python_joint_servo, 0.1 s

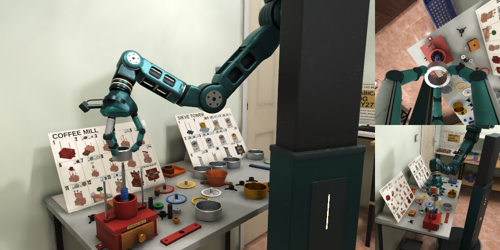R joints -86 37 84 33 -96 133, 55 517 273, 0 0 -100, 81 -59 0, 49, tips 0 -33 152, 28 16 152, -29 17 152. Torso joints 795. Base. Camera -766 576 481, 94 -29 -18, -30 -95 -2
arm.servo_j([-1.502, 0.649, 1.465, 0.580, -1.674, 2.328])
arm.gripper.move(0.049)
arm.move_thumb(0.000, -0.033, 0.152)
arm.move_index(0.028, 0.016, 0.152)
arm.move_middle(-0.029, 0.017, 0.152)
torso.move(0.795)
base.move(0.000, 0.000, 0.000)

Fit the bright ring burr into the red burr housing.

arm.servo_j([-1.501, 0.615, 1.418, 0.577, -1.606, 2.283])
arm.gripper.move(0.035)
arm.move_thumb(0.000, -0.015, 0.145)
arm.move_index(0.006, 0.002, 0.142)
arm.move_middle(-0.007, 0.001, 0.141)
